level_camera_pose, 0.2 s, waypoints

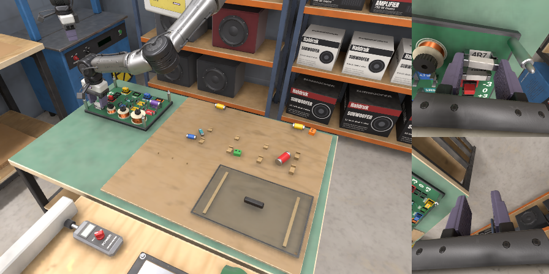R -620 516 1303, 0 100 -1, -52 1 86, 32. L -467 695 1035, -9 100 4, -90 -9 42, 47. Base. Camera 744, 0 66 75, 100 0 0
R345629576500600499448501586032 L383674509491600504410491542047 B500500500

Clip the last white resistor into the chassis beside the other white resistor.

L383674509492600504410491542037
